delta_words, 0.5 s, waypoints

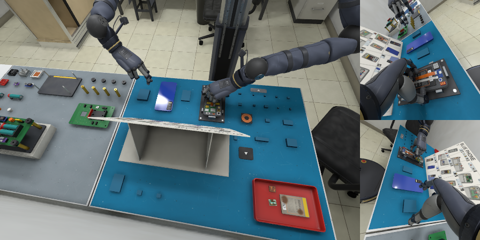R -203 537 525, 1 100 0, 84 -1 -54, 94, tips 15 -8 124, 24 101 126, 6 102 125, -10 40 66, -21 39 60. L 120 623 461, -5 100 7, 100 5 6, 29, tips 18 -16 107, 17 -75 108, 6 -44 74, -10 -40 66, -21 -39 59. Base. Camera 649, -5 87 49, 100 5 0

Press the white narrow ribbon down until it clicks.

R right 0 open 1t500499500i500500500r500500500l500500500 L up 7 ccw 12 close 3t499497499i500500499m500500500r500500500l501500500 B500500500
